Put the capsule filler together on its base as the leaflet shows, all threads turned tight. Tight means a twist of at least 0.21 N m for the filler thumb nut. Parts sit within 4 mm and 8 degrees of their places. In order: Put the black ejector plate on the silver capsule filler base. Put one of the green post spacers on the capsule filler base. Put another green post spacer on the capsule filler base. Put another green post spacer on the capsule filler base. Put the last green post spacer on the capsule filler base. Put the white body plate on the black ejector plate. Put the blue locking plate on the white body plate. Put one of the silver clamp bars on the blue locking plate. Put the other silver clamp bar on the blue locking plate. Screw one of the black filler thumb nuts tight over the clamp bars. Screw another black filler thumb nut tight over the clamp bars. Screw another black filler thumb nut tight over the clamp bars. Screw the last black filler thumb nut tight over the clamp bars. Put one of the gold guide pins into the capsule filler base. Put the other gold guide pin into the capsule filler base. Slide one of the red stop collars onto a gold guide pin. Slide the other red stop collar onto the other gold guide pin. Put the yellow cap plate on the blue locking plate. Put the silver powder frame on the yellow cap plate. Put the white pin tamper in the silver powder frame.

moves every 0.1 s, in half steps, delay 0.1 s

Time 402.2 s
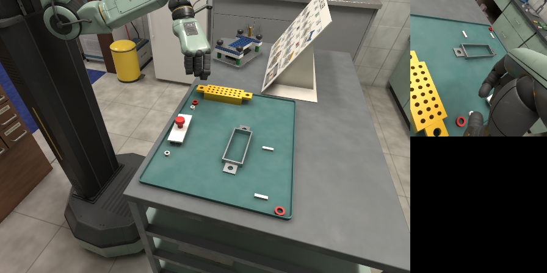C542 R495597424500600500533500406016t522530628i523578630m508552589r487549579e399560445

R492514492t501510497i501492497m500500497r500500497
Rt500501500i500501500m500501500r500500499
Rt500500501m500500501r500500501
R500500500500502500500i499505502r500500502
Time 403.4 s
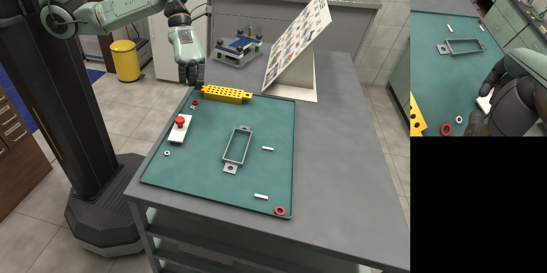C542 R492598414500600501524501403013t522534629i523579631m508552590r487548580e397560446

R470494410502532499500
R459494406502534499500
R453494404502536499500
R448496409502536499500
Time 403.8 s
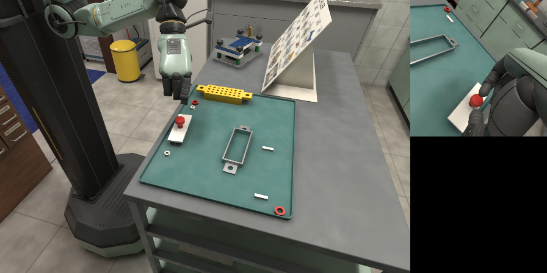C542 R485597394502600505500505400013t522534629i523579631m508552590r487548580e400561447

R443498414502534499500
R435500419502536499500
R432502424500536498500
R429504429500536498500
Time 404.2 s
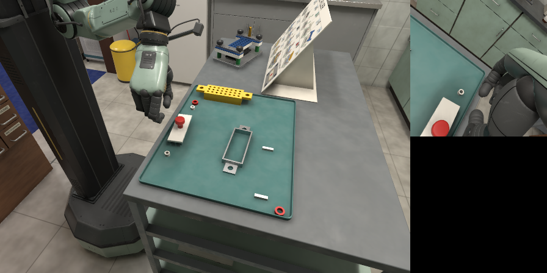C542 R472597376506600508474509404013t522534629i523579631m508552590r487548580e403561447

R423506434503536497500
R420508441503536497500
R420510448503536497500
R421512454502536499500
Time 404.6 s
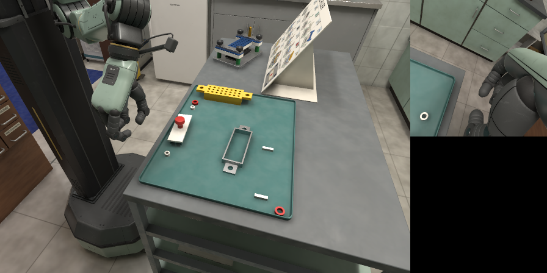C542 R455598362512599509450513415013t522534629i523579631m508552590r487548580e405561447

R421514460502534499500
R418518466503534497500
R414522471503536497500
R417524478503536497500
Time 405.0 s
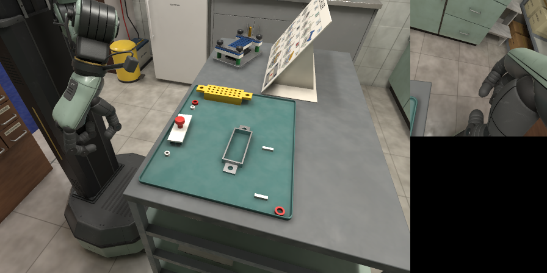C542 R438602353518598508430518431013t522534629i523579631m508552590r487548580e406561446

R422524483503536497500
R426528490505536495500
R429532497505534495500
R432534502505534497500
